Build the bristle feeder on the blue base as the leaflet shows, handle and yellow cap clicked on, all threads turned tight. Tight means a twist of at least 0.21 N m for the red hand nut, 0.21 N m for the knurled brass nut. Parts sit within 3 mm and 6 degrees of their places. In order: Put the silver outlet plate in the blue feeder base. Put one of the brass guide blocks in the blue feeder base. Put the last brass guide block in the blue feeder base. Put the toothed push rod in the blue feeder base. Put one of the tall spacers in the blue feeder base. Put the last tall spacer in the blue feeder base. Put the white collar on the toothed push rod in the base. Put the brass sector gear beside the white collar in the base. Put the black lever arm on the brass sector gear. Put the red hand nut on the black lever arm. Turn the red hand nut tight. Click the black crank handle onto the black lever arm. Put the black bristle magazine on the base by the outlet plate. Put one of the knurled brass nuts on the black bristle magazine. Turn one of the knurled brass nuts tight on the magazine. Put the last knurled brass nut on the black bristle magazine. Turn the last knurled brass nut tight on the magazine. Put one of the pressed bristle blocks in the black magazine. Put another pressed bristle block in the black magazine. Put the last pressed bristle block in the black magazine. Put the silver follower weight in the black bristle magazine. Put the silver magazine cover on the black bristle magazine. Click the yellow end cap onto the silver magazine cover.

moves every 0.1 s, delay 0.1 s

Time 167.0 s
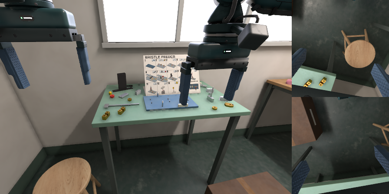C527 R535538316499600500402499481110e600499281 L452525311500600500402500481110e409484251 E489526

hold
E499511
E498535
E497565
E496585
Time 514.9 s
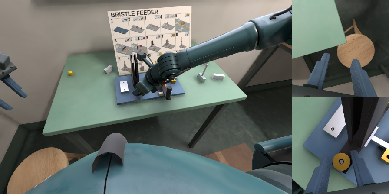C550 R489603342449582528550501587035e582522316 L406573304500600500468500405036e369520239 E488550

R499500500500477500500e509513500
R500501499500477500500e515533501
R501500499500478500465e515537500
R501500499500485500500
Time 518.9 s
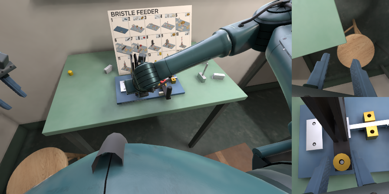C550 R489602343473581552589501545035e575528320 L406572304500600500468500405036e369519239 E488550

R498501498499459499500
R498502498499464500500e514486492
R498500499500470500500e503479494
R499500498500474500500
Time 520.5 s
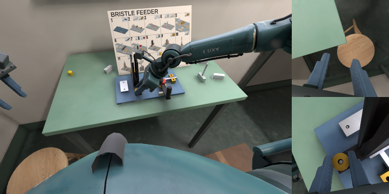C550 R488602343443581509516501599026e585527316 L406572304500600500468500405036e369520239 E488550

R501500500499528500500e502511501
R501499500500529500500
R501499501500533501500
R502498501500537501500
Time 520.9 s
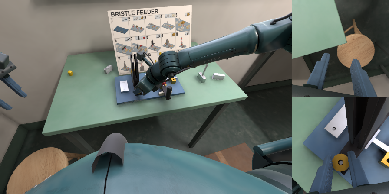C550 R488602343451582530553501585025e585528316 L406572304500600500468500405036e369520239 E488550

R502498501500540501500e475512510
R502498500500541501500
R502498500500542501500e461506511
R502498500500542501500
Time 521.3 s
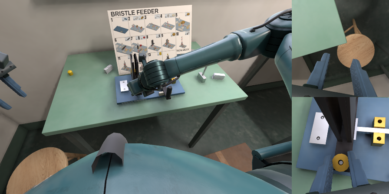C550 R489602343474582551589501545025e575533320 L406572304500600500468500405036e369519239 E488550

R501498499501541501500
R501498499501541501500e459510504 Le501501500
R501498499501541501500
R501498499500541501500
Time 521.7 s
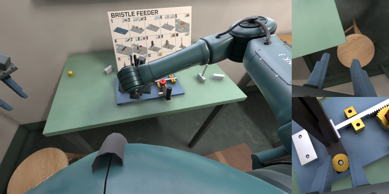C550 R490603343507581558599500487025e558537323 L406573304500600500468500405036e369519239 E488550

R501498498500541501500e465505498
R500498498500541501500e465494497
R499498498501529501500
R499498499501513501500
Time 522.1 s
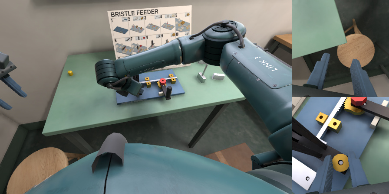C550 R491603343538581544575500434025e543539323 L406572304500600500468500405036e369519239 E488550

R498498499
hold
R498498499500500501510
hold
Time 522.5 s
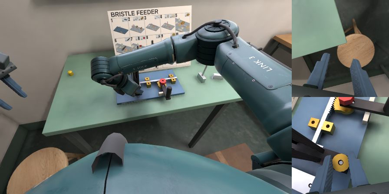C550 R491603343543581540567500426025e541539322 L406573304500600500468500405036e369519239 E488550

hold
hold
hold
R500500501500488500500
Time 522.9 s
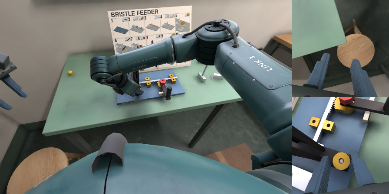C550 R491602343542581540567501426035e541538322 L406573304500600500468500405036e369519239 E488550

R499500501500472500500e517487502
R499500501500462500500
R499500501500460500500
R498499501500460500500
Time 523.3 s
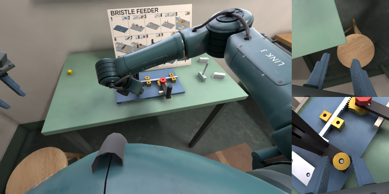C550 R490601343527581551587501452035e547533323 L406571304500600500468500405036e369519239 E488550

R498500500500459499500
R498500500500459499500e538489497
R498500500499459500500
R498500500499459500500
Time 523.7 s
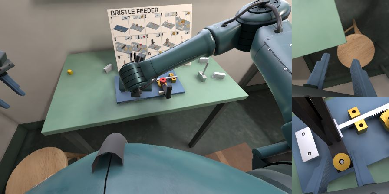C550 R490601343495581558600501508035e562529322 L406571304500600500468500405036e369519239 E488550

R499502499500459500500e539494490
R498501499500459500500
R498500498499459499500
R499500498499464499500e515486492
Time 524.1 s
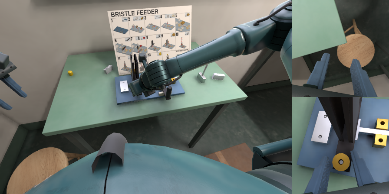C550 R489603343463581545578501562035e578527319 L406573304500600500468500405036e369519239 E488550

R499500498500470500500e504479494 Le499503500
R499501498500474500500
R499500499500476500500
R499500500500477500500e507506499
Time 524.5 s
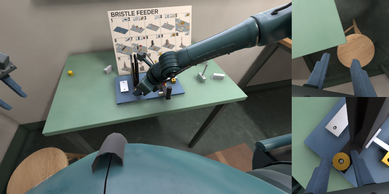C550 R489603342448582524543501590035e581520316 L406573304500600500468500405036e369520239 E488550

R500500499500478500500e515527500
R501501498499478500500e517537500
R501500499500482500465e511530500
hold
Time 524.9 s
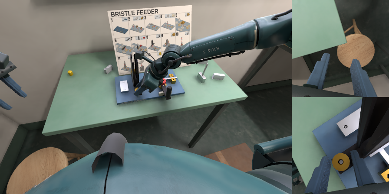C550 R488602342442582507513501599035e585527316 L406572304500600500468500405036e369520239 E488550

hold
hold
R499500500500505500500
R499500500500515500500e493479500
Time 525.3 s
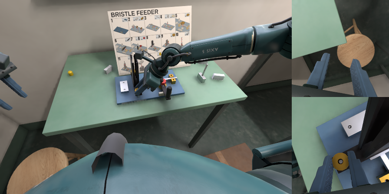C550 R488602342442581502505501600025e587531316 L406573304500600500468500405036e369520239 E488550

R500500501500523500500e491475500
R500500500500525500500e495489500
R500500501500527500500e501509501
R500500501500529500500
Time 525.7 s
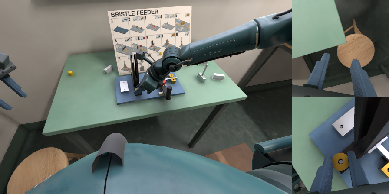C550 R489602343445582518532501595025e585524316 L406573304500600500468500405036e369520239 E488550

R500500501501532501500
R500499502501536501500
R500499502501540501500e475513511
R501499502500541501500
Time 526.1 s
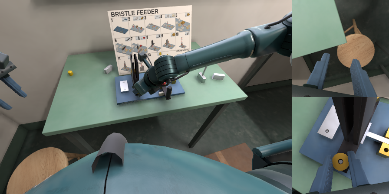C550 R489603343459582540571501571025e582531318 L406572304500600500468500405036e369520239 E488550

R501498501501541501500e463507511
R501498501501541501500
R501498501501541501500
R501498501500541501500e458509505 Le501500500
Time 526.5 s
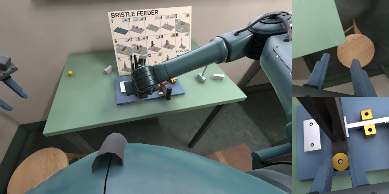C550 R490604343488582557598501520025e568535322 L406573304500600500468500405036e369520239 E488550

R501498500501542501500
R501498500501542501500
R501499500501541501500e464509498
R501499499501540501500e465498497 Le499503500
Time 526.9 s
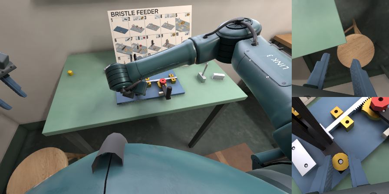C550 R490603343522582554592501461025e551539323 L406572304500600500468500405036e369519239 E488550

R500499499501532501500e473492497
R500499500501517500500
hold
hold
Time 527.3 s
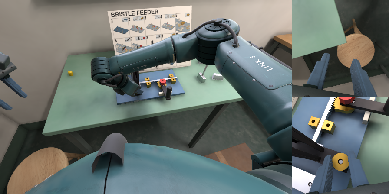C550 R491603343543581539567500426025e540538322 L406573304500600500468500405036e369520239 E488550

hold
R499499500500500501510
hold
hold
hold
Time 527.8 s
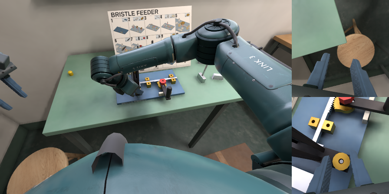C550 R491603343542582539567501426035e541538322 L406573304500600500468500405036e369520239 E488550

R500500501500491500500
R499500501500475500500
R499499501500463499500
R499500500500460499500
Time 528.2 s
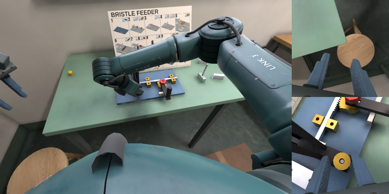C550 R490603343536582545578501437035e544537323 L406573304500600500468500405036e369520239 E488550

R498500501500459500500
R498500500500459500500e537487499
R498500500500459500500
R498500500500460500500
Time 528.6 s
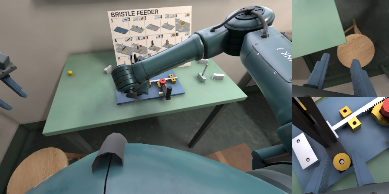C550 R490603343505581558600501491035e557532323 L406573304500600500468500405036e369520239 E488550

R499500500499460500500e542491492
R499500499499459499500
R498500499500459500500
R498501498500459500500e529488489
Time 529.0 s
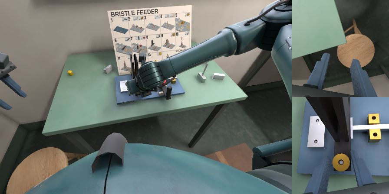C550 R489602343472582551588501547035e574528320 L406572304500600500468500405036e369520239 E488550

R499501498500462500500
R498500498500469500500
R499501498499474500500e497477496
R499501499499476499500
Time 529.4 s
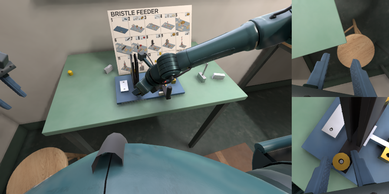C550 R489602343450581530553501585035e582522316 L406572304500600500468500405036e369520239 E488550

R499499500500477500500e502499499
R499500499500478500500e516524500
R501501499500478500500e517537501
R501500499500480500465e514535500
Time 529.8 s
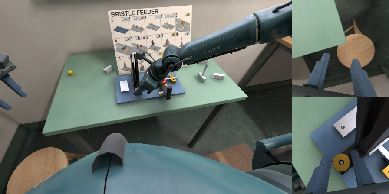C550 R488602343443581512523501597035e583522316 L406572304500600500468500405036e369520239 E488550

R501500499500488500500
hold
hold
R499500500501503500500
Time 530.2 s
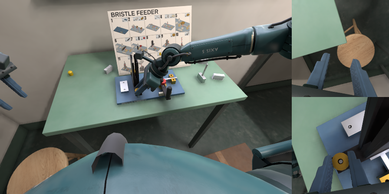C550 R488603342442581502505501600025e587531316 L406573304500600500468500405036e369520239 E488550

R499500500501511500500e494481500
R499500501501520500500
R500500501500524500500e490477500
R500500500500525500500e496497501
